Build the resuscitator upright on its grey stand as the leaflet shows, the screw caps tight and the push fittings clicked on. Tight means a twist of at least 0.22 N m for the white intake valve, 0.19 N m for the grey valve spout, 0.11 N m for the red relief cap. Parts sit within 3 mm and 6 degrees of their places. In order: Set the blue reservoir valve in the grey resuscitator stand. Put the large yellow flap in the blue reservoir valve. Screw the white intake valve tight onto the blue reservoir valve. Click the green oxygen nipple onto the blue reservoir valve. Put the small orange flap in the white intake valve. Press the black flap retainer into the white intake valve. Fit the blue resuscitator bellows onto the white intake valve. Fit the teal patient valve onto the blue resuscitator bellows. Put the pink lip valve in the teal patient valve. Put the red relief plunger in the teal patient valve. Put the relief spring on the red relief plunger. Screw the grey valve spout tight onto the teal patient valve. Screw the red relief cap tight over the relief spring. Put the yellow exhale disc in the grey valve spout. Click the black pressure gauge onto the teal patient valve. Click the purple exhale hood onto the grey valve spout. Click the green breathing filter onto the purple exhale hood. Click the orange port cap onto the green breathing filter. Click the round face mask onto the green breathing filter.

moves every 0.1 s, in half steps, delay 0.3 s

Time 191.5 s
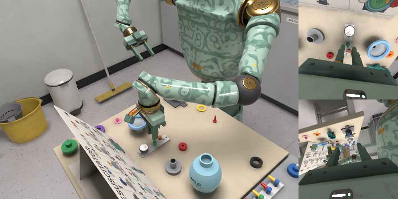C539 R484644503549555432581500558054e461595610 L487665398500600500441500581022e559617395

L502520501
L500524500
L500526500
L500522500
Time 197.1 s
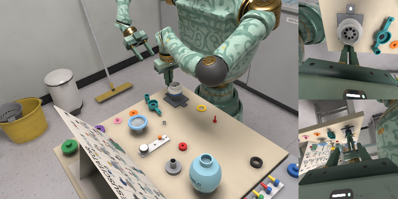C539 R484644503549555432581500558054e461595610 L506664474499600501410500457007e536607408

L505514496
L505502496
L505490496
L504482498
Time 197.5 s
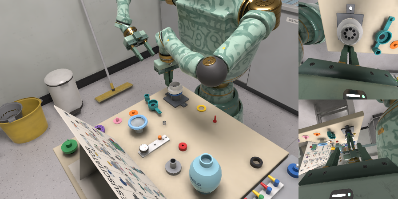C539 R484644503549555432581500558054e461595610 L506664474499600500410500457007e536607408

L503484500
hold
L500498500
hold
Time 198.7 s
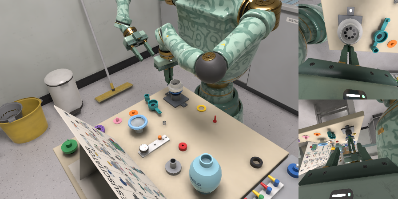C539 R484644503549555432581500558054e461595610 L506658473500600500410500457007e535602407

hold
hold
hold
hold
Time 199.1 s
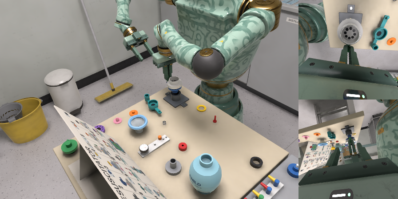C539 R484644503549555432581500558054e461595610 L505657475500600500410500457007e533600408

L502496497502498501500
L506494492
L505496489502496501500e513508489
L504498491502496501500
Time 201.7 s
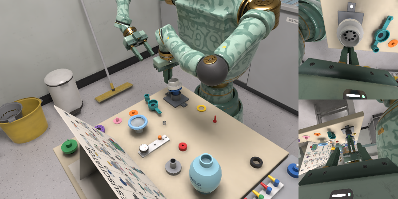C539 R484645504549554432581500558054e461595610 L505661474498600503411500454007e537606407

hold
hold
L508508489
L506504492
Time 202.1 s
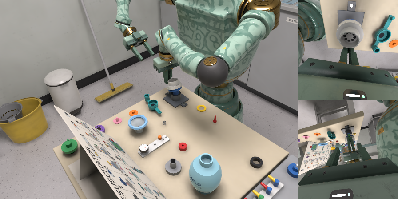C539 R484645504549554432581500558054e461595610 L505662475497600504411499454006e537607407

L502502497498500499500
L503500500500500500500
L503496500505500504500
L502494497510500507500
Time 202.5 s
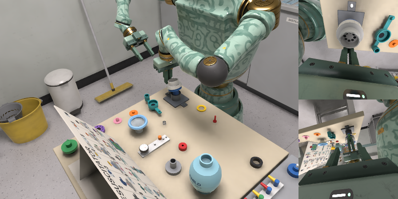C539 R484644503549554432581500559054e461595610 L505662475498600504411500454006e537607407

L504492495513500512500
L505490496515500513500
L505490496518500513500
L504490495518500513500
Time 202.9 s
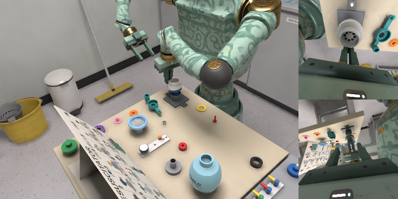C539 R484644503549554432581500559054e461595610 L505661474492599511411498454006e542609403

L504490495516500512500
L504492495513500509500
hold
hold
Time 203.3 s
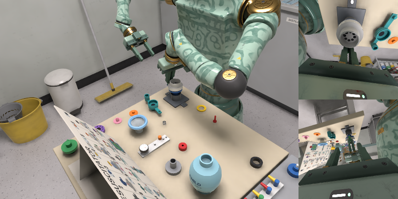C539 R484644503549554432581500558054e461595610 L506659473483596523411495454006e551614398

hold
hold
hold
L502500501502500501500
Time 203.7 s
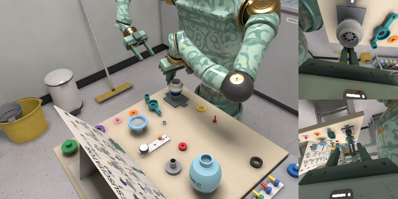C539 R484644503549554432581500558054e461595610 L506658472481595525412495454006e554616397

hold
L502500501
hold
hold
L502502501
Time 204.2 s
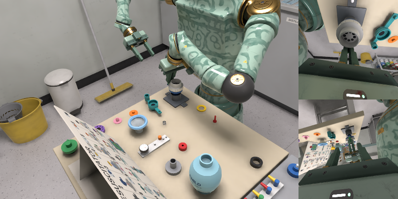C539 R484644503549554432581500558054e461595610 L507659473481595526412495454006e554616397

L500504500501500498500
L500506500
L500504500
L500504500
L500504500
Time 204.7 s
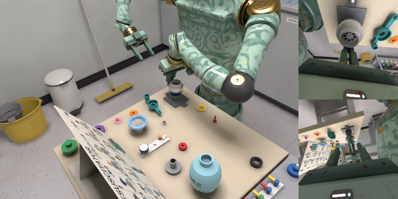C539 R484644503549554432581500558054e461595610 L506660472482595526412496454006e555617397

hold
L502500501
hold
hold
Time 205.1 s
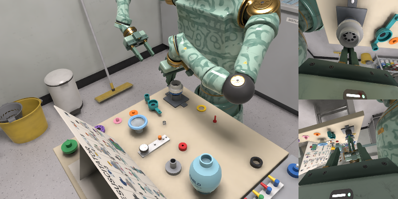C539 R484644503549554432581500558054e461595610 L506661472482595526412496454006e555617397

L500502500
L500506500e505512504
L500506500
L502506501
L502506501
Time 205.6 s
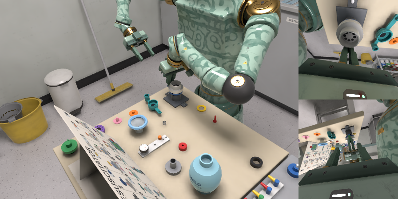C539 R484644503549554432581500558054e461595610 L506661472482595526412496454006e555618398

hold
L500502500
hold
hold
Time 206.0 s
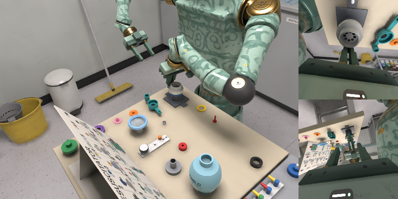C539 R484644503549554432581500558054e461595610 L507663472482595526412496454006e556620398

hold
L500500500500500500508
hold
hold
L502498501
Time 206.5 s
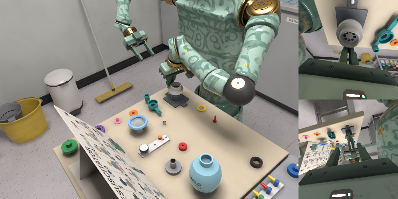C539 R484644503549554432581500558054e461595610 L506663472482595526411496454014e556620398

L502494501
L502488501
L500478500
L500466500
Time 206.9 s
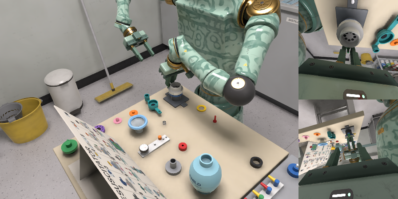C539 R484644503549554432581500558054e461595610 L506662472482595526412496454014e556619398

L502468501501500498500
L503480502505500494500
L483484490501500491500
L449480468491500491500
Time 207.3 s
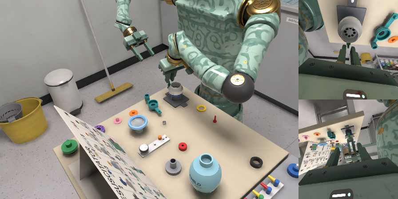C539 R484644503549554432581500558054e461595610 L506657473482595527412496454014e554615397

L419490451484500491512
L405516443480500490500e452484529
L402538441480500490500
L400544440481500491500
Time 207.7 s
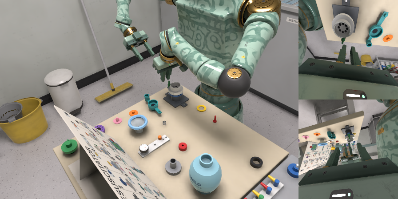C539 R484644503549554432581500558054e461595610 L494654465490597521411500454026e548609398

L403546439480500493500
L410550444480500493500
L427548454484500495500
L451540469490500497500
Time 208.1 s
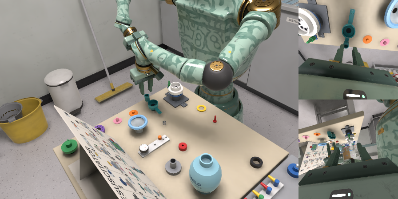C539 R484644503549554432581500558054e461595610 L474664452498600507411501454026e537609408

L473528480493500500500
L489512492
hold
hold
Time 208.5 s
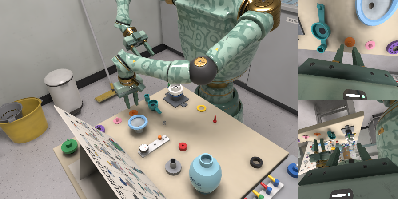C539 R484644503549554432581500558054e461595610 L464671446501600501411501454026e530611417

hold
L506510499
L511518498
L508524499
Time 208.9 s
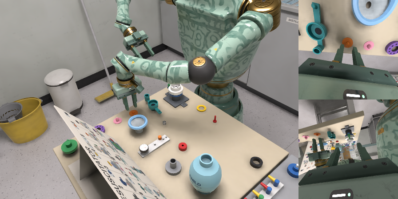C539 R484644503549554432581500558054e461595610 L464671446500600500411500454026e530611417

L503526500
L502518501
L502508501499500502497
hold
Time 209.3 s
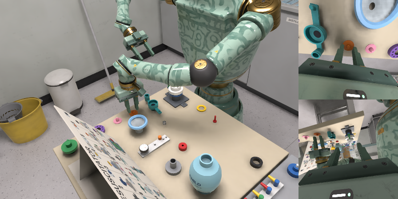C539 R484644503549554432581500558054e461595610 L465676446500600500411500454026e531614417

L500500500498500499497
L500498500498500499497
L500498500500500500497
L500498500502500501497
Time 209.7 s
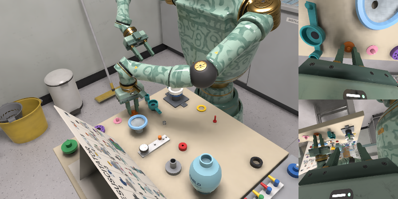C539 R484644503549554432581500558054e461595610 L465678446500600500411500454022e531615417

L502500501500500500497
L502500501500500500497
L500498500500500500497
L500498500500500500497
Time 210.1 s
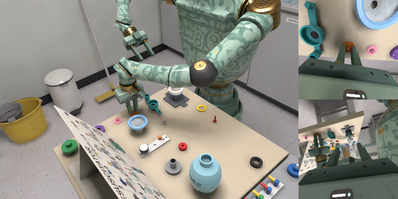C539 R484644503549554432581500558054e461595610 L465677446500600500411500454016e531615417

L502500501500500500497
L502500501500500500497
hold
hold
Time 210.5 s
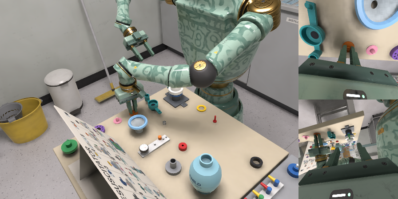C539 R484644503549554432581500558054e461595610 L465677446500600500411500454011e531615418

L500498500
L500492500
L506482502
L529454511
L557428524
L583424536
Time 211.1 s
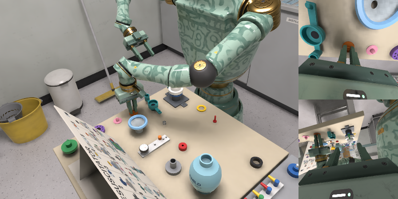C539 R484644503549554432581500558054e461595610 L466676446500600500411500454011e531614417

L598434542500502497500
L607442546
L611450548
L611464548
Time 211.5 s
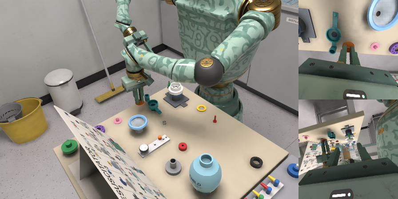C539 R484644503549554432581500558054e461595610 L478663452499600500411499454011e537605407

L606478545500502497500e512478484
L586494535
L557506524
L532506514
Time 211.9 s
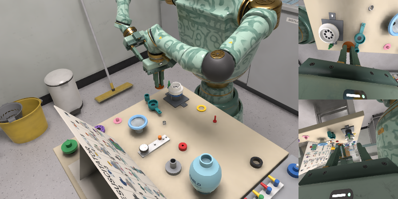C539 R484644503549554432581500559054e461595610 L504653463499600499411498455011e540597401

hold
hold
L500500500501500498500
hold
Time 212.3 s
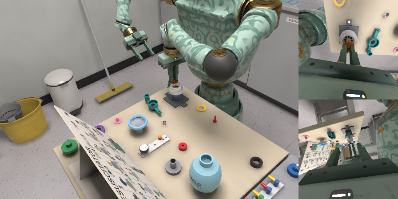C539 R484644503549554432581500559054e461595610 L511654467499600499410499456011e541597401

hold
L506504492
L509508484
L507510488
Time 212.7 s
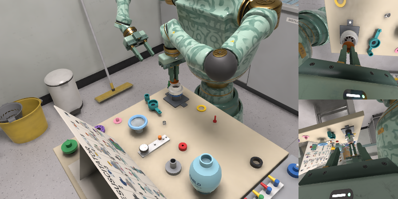C539 R484644503549554432581500558054e461595610 L511654466500600500410500456011e541597401

L504510495502500501500
L500510500
L500510500
L500512500
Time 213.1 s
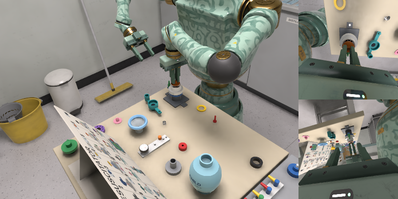C539 R484644503549554432581500558054e461595610 L512656464500600500410500456011e544599399

L502514501
L502514501
L500514500
L500512500
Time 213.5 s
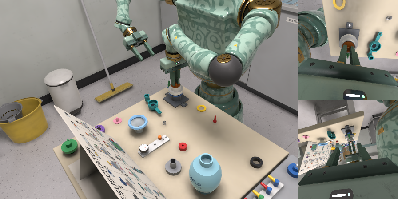C539 R484644503549554432581500558054e461595610 L512659464500600500410500456011e544602399

L502508501
hold
hold
L500502500500500500503
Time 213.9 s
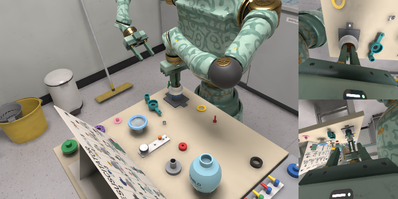C539 R484644503549554432581500558054e461595610 L512661464500600500410500456011e544604399

hold
L502498501
L502492501
L502482501
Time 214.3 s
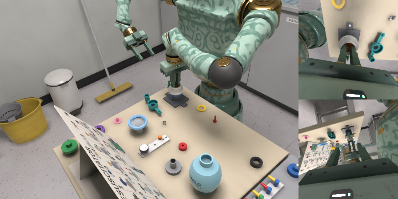C539 R484644503549554432581500558054e461595610 L512661464500600500410500456013e544604399

L502472501
L513470482e517482483
L534474446e557486460
L552482414500500500540e598490440
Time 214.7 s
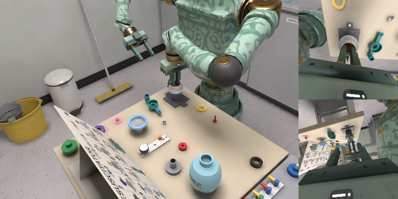C539 R484644503549554432581500558054e461595610 L513657464500600500410500456013e544601399

L564492398e625496440
L567500395e641500449
L569506392e650500463
L568510393
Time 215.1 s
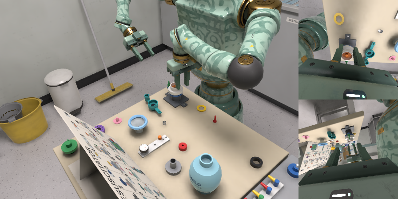C539 R484644503549554432581500558054e461595610 L524654445500600501410500456054e563599388

L567512391500498500500
L568514389
L568516393
L566520392
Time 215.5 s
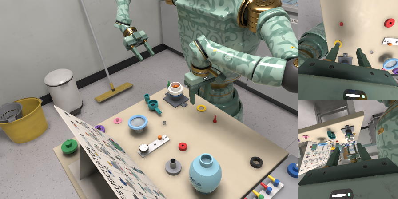C539 R484644503549554432581500558054e461595610 L538656422500600501411500455054e596598383

L566522392
L567524391497498500500
L566526392
L561530399
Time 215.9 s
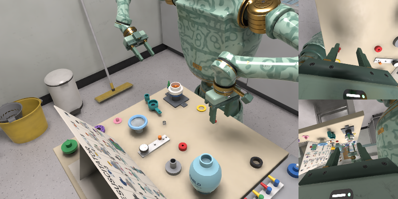C539 R484644503549554432581500558054e461595610 L553661399500600501411501455054e621594389

L561534403
L550534418
L538530441
L519520467
